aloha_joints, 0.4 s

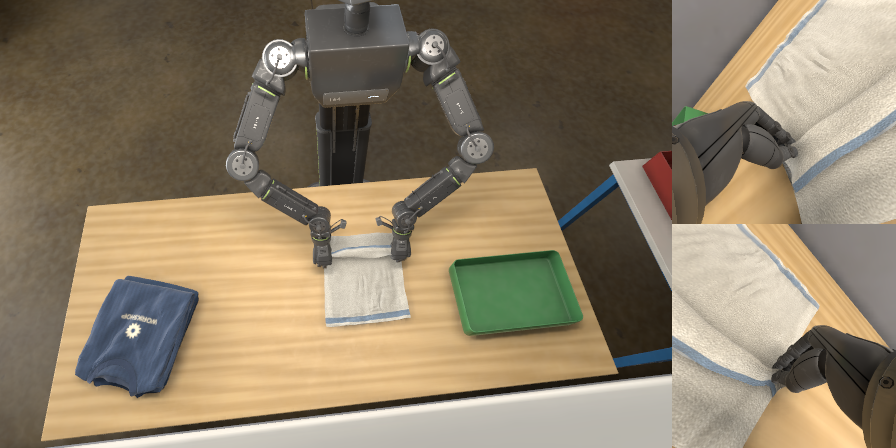R joints 51 33 -98 85 25 -53 81, 479 -127 30, -17 0 -99, 99 0 -17, 0, tips 12 31 105, 18 42 105, 4 42 106, -11 38 102, -23 40 92. L joints 57 30 -106 83 28 -49 83, 484 115 30, -17 1 -98, -98 6 17, 0, tips 15 -31 104, 18 -43 106, 3 -40 106, -10 -38 102, -23 -40 92. Torso joints 891. Base. Camera 967 -158 1320, -44 6 -90, 10 99 1
[0.996, 0.522, -1.853, 1.456, 0.487, -0.849, 1.450, 0.00, 0.015, -0.031, 0.104, 0.018, -0.043, 0.106, 0.003, -0.040, 0.106, -0.010, -0.038, 0.102, -0.023, -0.040, 0.092, 0.890, 0.568, -1.704, 1.488, 0.428, -0.923, 1.418, 0.00, 0.012, 0.031, 0.105, 0.018, 0.042, 0.105, 0.004, 0.042, 0.106, -0.011, 0.038, 0.102, -0.023, 0.040, 0.092, 0.891, 0.000, 0.000, 0.000]

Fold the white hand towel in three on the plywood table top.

[1.030, 0.482, -1.880, 1.385, 0.583, -0.817, 1.399, 0.00, 0.019, -0.068, 0.082, 0.015, -0.019, 0.093, 0.005, -0.027, 0.099, -0.010, -0.039, 0.102, -0.023, -0.040, 0.092, 0.911, 0.539, -1.700, 1.414, 0.504, -0.893, 1.354, 0.00, 0.018, 0.069, 0.081, 0.015, 0.021, 0.094, 0.004, 0.030, 0.099, -0.011, 0.038, 0.102, -0.023, 0.040, 0.092, 0.891, 0.000, 0.000, 0.000]
